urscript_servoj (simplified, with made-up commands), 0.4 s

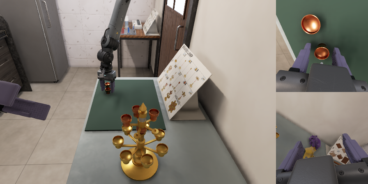R joints -38 12 3 134 -22 -11 -40, 398 -170 430, 89 42 -17, 38 -48 79, 94. L joints 29 61 -127 93 5 -28 -151, 53 400 35, 0 0 -100, 97 25 0, 52. Torso joints 726. Base. Camera 651 -263 597, -42 72 -55, 85 52 3
right: servoj([-0.6660, 0.2096, 0.0549, 2.3371, -0.3883, -0.1907, -0.7061])
right: rq_move(0)
left: servoj([0.4980, 1.0687, -2.2106, 1.6221, 0.0875, -0.4872, -2.6378])
left: rq_move(113)
set_torso([0.726])
set_base([0.000, 0.000, 0.0000])

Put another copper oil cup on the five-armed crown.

left: servoj([0.4992, 1.0680, -2.2098, 1.6225, 0.0850, -0.4876, -2.6368])
left: rq_move(192)
